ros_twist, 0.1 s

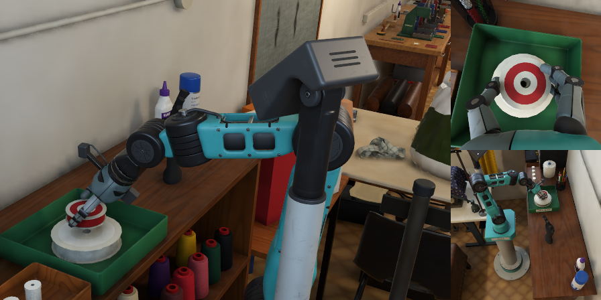R 405 65 86, 63 4 -77, 17 -98 9, 73, tips 0 -46 121, 19 28 122, 0 42 123, -19 40 123. Camera -227 869 669, 36 -84 -40, -90 -42 7

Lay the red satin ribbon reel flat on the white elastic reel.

twist: {linear: {x: -0.001, y: 0.005, z: 0.001}, angular: {x: -0.01, y: -0.02, z: 0.03}}
gripper: {position: 0.058}
thumb: {thumb_x: 0.000, thumb_y: 0.000, thumb_z: 0.000}
index: {index_x: 0.000, index_y: 0.000, index_z: 0.000}
middle: {middle_x: 0.000, middle_y: 0.000, middle_z: 0.000}
ring: {ring_x: 0.000, ring_y: 0.000, ring_z: 0.000}
